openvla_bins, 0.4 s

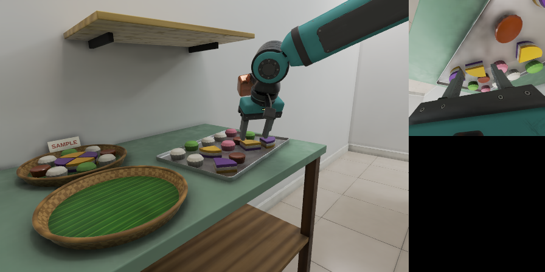R 150 -4 688, -5 77 64, -98 9 -18, 62. Camera 241, -4 -97 -25

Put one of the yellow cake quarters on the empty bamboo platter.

129 131 150 129 127 128 143
